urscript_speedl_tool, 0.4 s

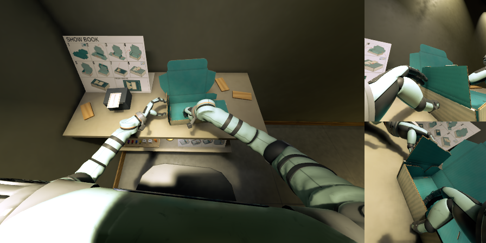R 31 587 330, 0 100 -8, -51 7 86, 45, tips 13 9 104, 17 68 105, 3 66 104. L -101 541 378, 89 39 23, -2 54 -84, 50, tips 13 -8 104, 18 -71 105, 3 -71 105. Base. Head 6 56. Camera 603, -1 88 48, 100 1 0

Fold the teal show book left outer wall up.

speedl(in_tool([0.000, 0.000, 0.000, 0.00, 0.00, 0.00]), a=5) # right
rq_move(120) # right
set_thumb([0.000, 0.002, 0.000]) # right
set_index([0.000, 0.000, 0.000]) # right
set_middle([0.000, 0.000, 0.000]) # right
speedl(in_tool([0.026, -0.013, 0.039, -0.53, 0.13, 0.35]), a=5) # left
rq_move(98) # left
set_thumb([0.000, 0.000, 0.000]) # left
set_index([0.000, 0.000, 0.000]) # left
set_middle([0.000, 0.000, 0.000]) # left
set_base([0.000, 0.000, 0.000])
set_head([0.00, 0.00])
